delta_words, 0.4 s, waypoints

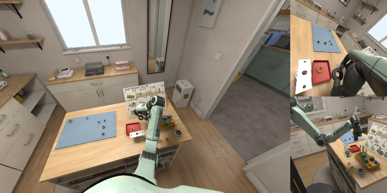R -39 692 518, -1 100 0, -85 -1 52, 22, tips 22 28 129, 23 84 130, 8 54 76, -13 51 67. Camera 860, -1 67 75, 100 1 0

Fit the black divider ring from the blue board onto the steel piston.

R right 132 down 8 away 26 tipaway 0 close 15t500506498i500495498m500500500r500499500
